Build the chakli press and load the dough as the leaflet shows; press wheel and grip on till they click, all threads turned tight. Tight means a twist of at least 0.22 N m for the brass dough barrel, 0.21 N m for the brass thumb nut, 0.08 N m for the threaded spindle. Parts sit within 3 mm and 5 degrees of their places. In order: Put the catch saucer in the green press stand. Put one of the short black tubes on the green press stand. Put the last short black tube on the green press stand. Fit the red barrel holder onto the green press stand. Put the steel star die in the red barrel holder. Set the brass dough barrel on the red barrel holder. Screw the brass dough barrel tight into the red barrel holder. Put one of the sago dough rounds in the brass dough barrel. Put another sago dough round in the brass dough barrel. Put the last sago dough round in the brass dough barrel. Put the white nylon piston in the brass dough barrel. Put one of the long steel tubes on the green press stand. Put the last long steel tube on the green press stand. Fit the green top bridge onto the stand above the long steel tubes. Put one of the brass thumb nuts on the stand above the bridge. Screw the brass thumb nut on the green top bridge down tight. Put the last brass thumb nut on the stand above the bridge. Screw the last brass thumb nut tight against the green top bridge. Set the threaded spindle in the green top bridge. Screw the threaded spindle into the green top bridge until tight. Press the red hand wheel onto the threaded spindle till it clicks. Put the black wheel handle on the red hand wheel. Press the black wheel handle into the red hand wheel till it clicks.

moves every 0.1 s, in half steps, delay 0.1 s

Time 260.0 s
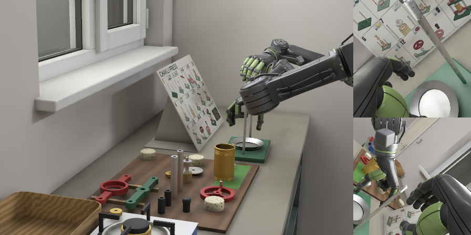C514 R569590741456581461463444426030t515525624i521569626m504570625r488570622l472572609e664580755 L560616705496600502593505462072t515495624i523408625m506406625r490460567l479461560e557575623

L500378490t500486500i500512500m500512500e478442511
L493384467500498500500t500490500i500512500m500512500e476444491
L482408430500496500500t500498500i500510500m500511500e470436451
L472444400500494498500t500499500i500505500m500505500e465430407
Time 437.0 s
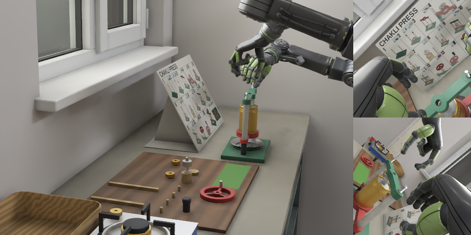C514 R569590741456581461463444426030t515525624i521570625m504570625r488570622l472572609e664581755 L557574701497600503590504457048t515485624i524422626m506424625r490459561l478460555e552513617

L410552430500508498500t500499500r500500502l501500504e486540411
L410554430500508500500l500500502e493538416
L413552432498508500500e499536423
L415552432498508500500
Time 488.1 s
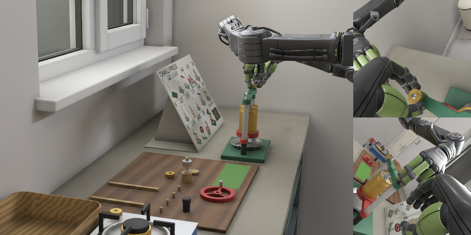C514 R576590753455580460463443426030t515525624i521569625m504570625r488570622l472572609e668578758 L567588726502600502417502444019t518473624i524440626m506439626r490457556l478458551e554544638

L499498496498570500500
L499498496500536498500
hold
L499498496498502500500
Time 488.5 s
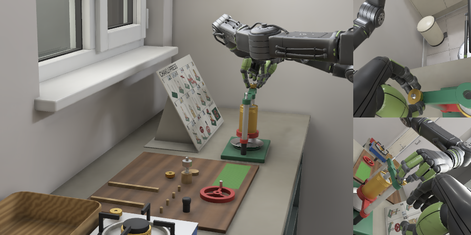C514 R576590753455580460464443426030t515525624i521569625m504570625r488570622l472572609e667578758 L567588725503600501402503482018t518473624i525440625m506439626r490457556l478458551e564543653

L500498498498500500500
hold
hold
L502498498500500500500
hold
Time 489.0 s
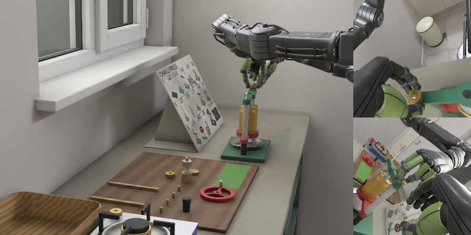C514 R576590753455580460464443426030t515525624i521569625m504570625r488570622l472572609e667578758 L567588725502600501402502483019t517473624i525440625m506438626r490457556l478458551e564543654

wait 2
L500498498500498500500t498491498i499505499m500506498
L498498498498490500500t499498500i500501500m500501500
L498498498498458500500t500502500i500499500m500499500
L498498498500426500500t500504500i500497500m500497500
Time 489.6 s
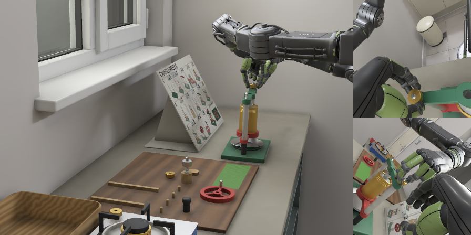C514 R576590753455580460464443426030t515525624i521569625m504570625r488570622l472572609e668578758 L567588725502600501402502480020t517473624i525440626m506438626r490457556l478458551e564543654

L497498496502408498500t500505499i500492499m500493499r500501501l500500501e445508407
L498498498502400498500t499504500i500491499m500492499r500502504l500502504
L500498498502404498500t498499500i499493499m500495499l500501503e467474427
Re498494498 L504494499502412498500i499497501m500499500r500501506l501502505
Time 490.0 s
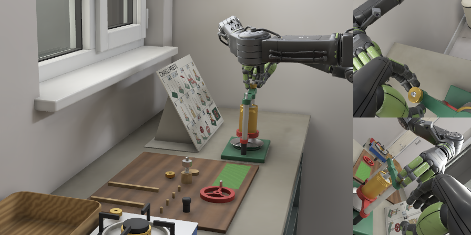C514 R576590752456580460463443426030t515525624i521569625m504570625r488570622l472572609e668579758 L566589726501600501431501427032t517478624i525432625m506431626r490458557l478459552e553545635

L504496497502420498500i499501500l501500503
L502496500502424498500i499502500l500499503
L500502498502426498500r500500502l500500502e499482494
L500498498502426500500r500500502e501498504
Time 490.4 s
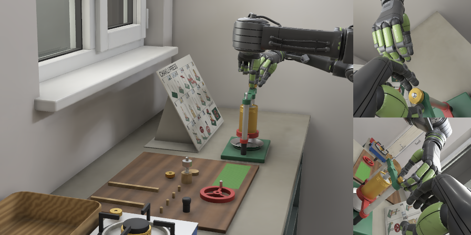C514 R576590753455580460463443426030t515525624i521569625m504570625r488570622l472572609e668578758 L567588726500600502493502400031t515476624i524430625m506430626r490459563l478459557e550534626

L500498498500420500500r500500502
L500498498500416498500r500500502l501500501
L500496500502408500500l501500501
L500496500500400500500r500501501e530486569
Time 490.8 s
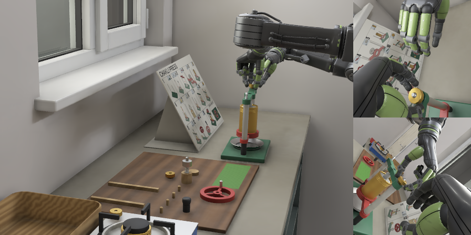C514 R576590753456580460463443426030t515525624i521569625m504570625r488570622l472572609e668577758 L566589726500600502542502409031t515476624i523431625m506430626r490459565l478460558e551533630

L500496498500396500500l500501501
L500498498500394500500
L500496498500394500500e552506585
L501498496500396498500
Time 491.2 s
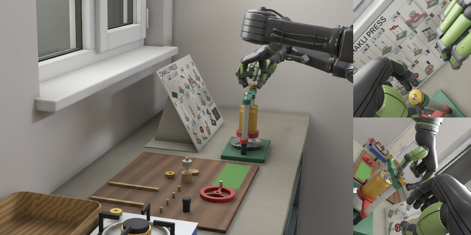C514 R576590753455580460464443426030t515525624i521569625m504570625r488570622l472572609e668578758 L566588726499600502596502473031t515477624i523431625m506430626r490460566l478461560e561532650

L501498496500396498500e560514576
L501500494498394498500t501498500
L503498493498422500500
L503500495498464500500t501498500
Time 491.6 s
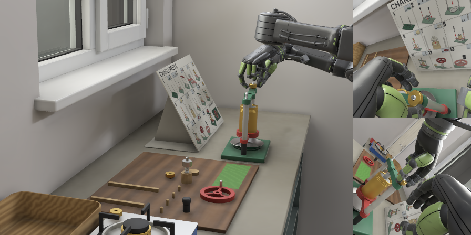C514 R576590753455580460464443426030t515525624i521569625m504570625r488570622l472572609e668578758 L566588726498600500592501540032t515477624i523431625m506430626r490460566l478461560e571534661

L501498496500492500500
Lt501500500
Lm500502500
Lt499500500i500504500m500506500
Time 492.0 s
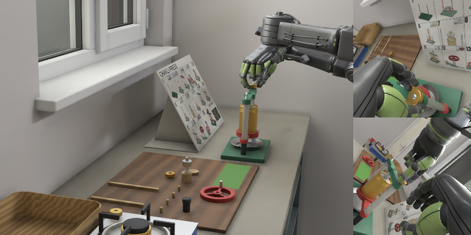C514 R576590753456580460464443426030t515525624i521569625m504570625r488570622l472572609e668578758 L566588725498600499584502554031t515476624i523431625m506430626r490460566l478461560e574536664

L502498498500502500500t499500500
Li500504500m500506500
L499498496500504500500i500504500m500506500
Li500504500m500506500
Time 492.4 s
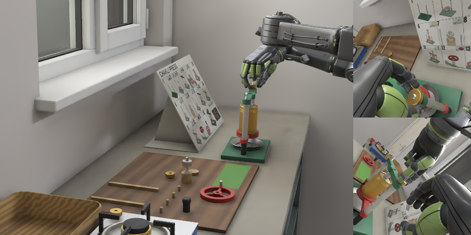C514 R576590753455580460464443426030t515525624i521569625m504570625r488570622l472572609e668578758 L566588725498600499585502553026t515476624i523434625m506436626r490460566l478461560e574536664

L501496496500504500500i500504500m500501499
L502498498502532500500i500504500
L500498500502578500500i500504500m500499499e454480452
L500496500500608500500t501492499i500502499m500505499l501500499
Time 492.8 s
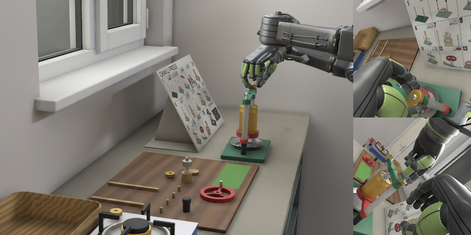C514 R576590753455580460464443426030t515525624i521569625m504570625r488570622l472572609e668578758 L566588725498600499590502543024t515477624i524438625m506438626r490460566l478461560e572535662

L502496498498616502500t501483496i499505498m499510497r500500497l501500497
L502498498500616502500t502474492i498509496m499513495e442486414
L501498496500616500500t501473491i498512496m499514494r500500497l501500497
L499496496500608500500t500474491m499515493r500500497l501499497
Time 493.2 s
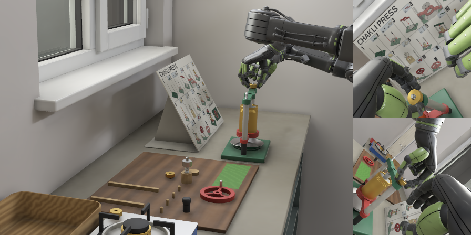C514 R576590753455580460464443426030t515525624i521569625m504570625r488570622l472572609e668578758 L566588726498600501593502462019t517474624i523440625m506440625r490460564l479461557e559531646

L499498496500596500500i498513495e467512427
L499498496500586500500t498475491m500515493r500500497l500500498
L499498496500582500500r500500497l500500498
L497498496500580500500
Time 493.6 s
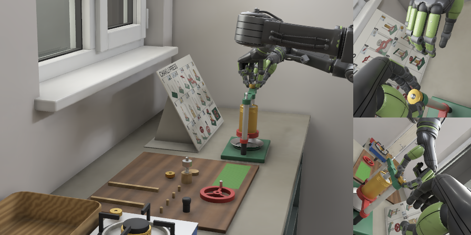C514 R576590753455580460463443427030t515525624i521569625m504570625r488570622l472572609e668578758 L567588726499600502536502407018t517473624i524440625m506440626r490460560l479460554e551533628

L497498495502578500500
L497498495500576498500i498511496r500499498l500499498
L497498496500576498500
L497498496500576500500
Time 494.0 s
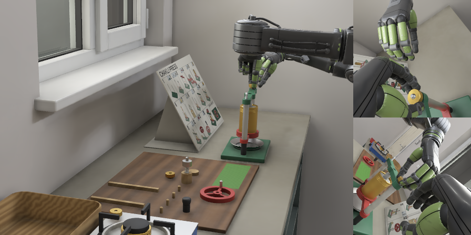C514 R576590753455580460464443426030t515525624i521569625m504570625r488570622l472572609e668578758 L567588726500600502485502401018t516473624i524440625m507439626r490460558l479460553e550537626

L497498496500578500500r500499499l500499499
L497498496498582500500e524522558
L497498496498584498500
L497498496500584498500t498475492r499498499
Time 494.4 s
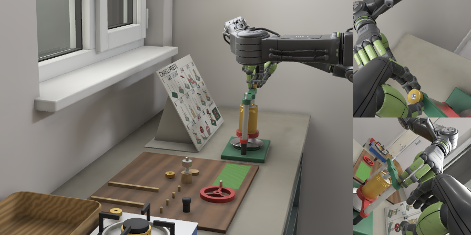C514 R576590753455580460464443426030t515525624i521569625m504570625r488570622l472572609e668578758 L568588726501600502433502426018t516473624i524440625m507439626r490459557l478459551e553544634

L499498496500584498500
L499498496498574500500
L499498496498542500500
L499498496500514500500
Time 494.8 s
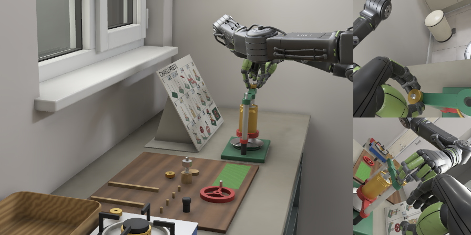C514 R576590753455580460464443426030t515525624i521569625m504570625r488570622l472572609e668578758 L567588725502600501403502476018t517473624i524440625m507439626r490457556l478458551e563544652

hold
Lt496475491
L501498496500500500500
hold
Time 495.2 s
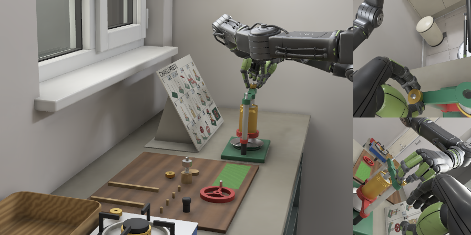C514 R576590753456580460464443426030t515525624i521569625m504570625r488570622l472572609e668578758 L567588725502600502402502483018t517473624i524440625m507439626r490457556l478458551e564543654

hold
hold
L501498496500500500500
hold
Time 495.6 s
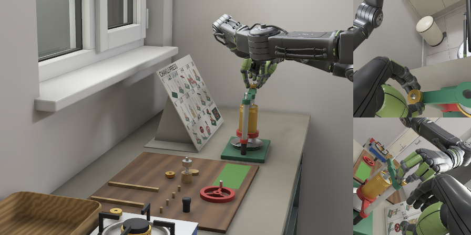C514 R576590753455580460464443426030t515525624i521569625m504570625r488570622l472572609e668578758 L568588725502600502401502483018t517473624i524440625m507439626r490457556l478458551e564544653

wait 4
Lt495475491i498511496m498516492
hold
Lt496476492i498510497
L500498498500500500500t498488497i499505499m500508497
L500498500498498500500t501500500i500499500m501500500
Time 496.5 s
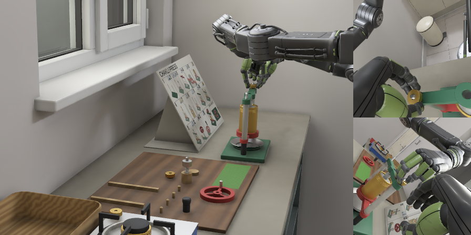C514 R576590753455580460464443426030t515525624i521569625m504570625r488570622l472572609e668578758 L568588725502600502402502483018t515473624i524440625m505440626r490457556l478458551e564544653

L498498500498496500500t501502500i500498500m501498500
Lt500504500i500496500m501496500
L500498498500474500500t499506500i500492500m500491500r500501502l500501502
L500498498500438500500t499504500i500492500m500491499r500501504l500501503
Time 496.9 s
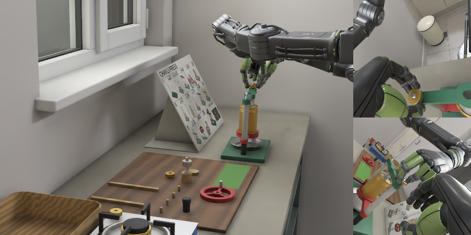C514 R576590753455580460463443427030t515525624i521569625m504570625r488570622l472572609e668578758 L567588726502600501402502479025t516476624i524436625m507436626r490457556l478458551e562544651

L499498494500414500500t499499500i500495500m500495499r501503505l501503504e445512409
L501498494502408498500m500500499r500501506l501501505
L501496496502404498500r500500504e463482418
L502496500502410500500m500501500r500499503l500500503
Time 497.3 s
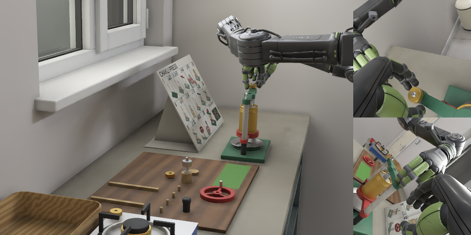C514 R576590752456580460463443426030t515525624i521569625m504570625r488570622l472572609e668578758 L567589726501600501427501432033t516478624i524430625m506429625r490460561l479461555e554546637

L504496499502420500500t500499500r500500502
L502498498502426498500r500500502l500500502e491462473
Re496498499 L500498498502446498500
L502498498502474500500r500500501e500486500
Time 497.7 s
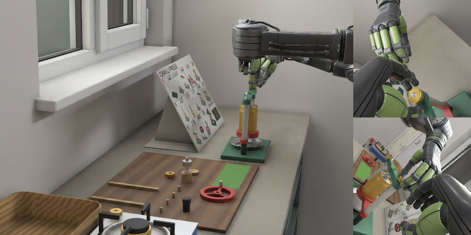C514 R576589753455580460464443426030t515525624i521569625m504570625r488570622l472572609e668577758 L567588726500600502485502401031t515476624i524430625m506430625r490459565l478461559e550536626

hold
hold
L500500498
hold
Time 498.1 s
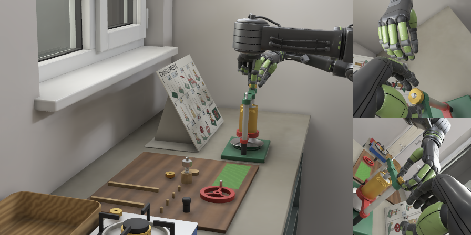C514 R576590753455580460464443426030t515525624i521569625m504570625r488570622l472572609e668577758 L567588726500600503491503400031t515476624i524430625m506430625r490459566l478461559e550536626

L502498498t500495500i500505500m500505500
L504498497500502500500
Lt500495500i500505500m500505500
L502498500500502500500t501500500i500505500m500505500
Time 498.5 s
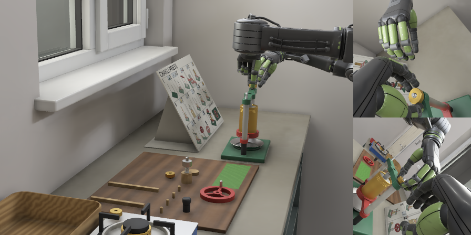C514 R576590753456580460463443426030t515525624i521569625m504570625r488570622l472572609e668577758 L567588726500600503491503400025t514474625i524434625m506434625r490459566l478461559e550536626

L502498500i500505500m500505500
L502498500500502500500i500503500m500505500
Lt501497500m500501500
L504498497500502500500t502480495i498508497m499506497r500500499l501500499
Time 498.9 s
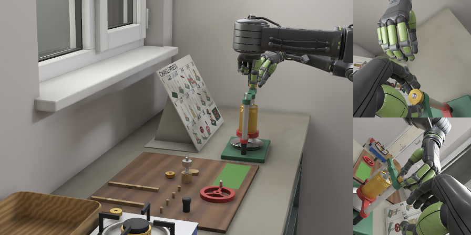C514 R576590753456580460463443426030t515525624i521569625m504570625r488570622l472572609e668577758 L567588726500600502489502401022t515475625i524438626m506439626r490459566l478461559e550536626

L503498495500504500500t504465487i497516494m499513493r500500497l501500497
Lt506457479i497521491m499518490
Lt506459480i497521491r500500497
L502496500500502500500i496522491m499518491r500500497l501500498
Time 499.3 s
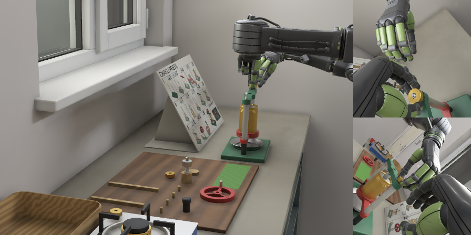C514 R576590752456580460463443426030t515525624i521569625m504570625r488570622l472572609e668577758 L567588726500600502488502401018t514472624i524438625m506440625r490459563l479461557e550536626

L502496500500506500500m499519491l501499498
L502496500502514500500r500500497l500499498
L502496500502522500500m500519490l500500498
L504498499500528500500r500499497l500500498
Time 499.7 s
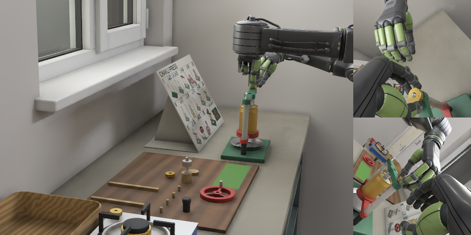C514 R576590752456580460463443426030t515525624i521569625m504570625r488570622l472572609e668577758 L567588726501600502483502402017t515471624i526439625m507439625r490459560l479460555e550537626

L506498499500530500500
L506496499500530500500
L506496501500528500500t502461481m500518491r499499498l500499499
L506498501500528500500
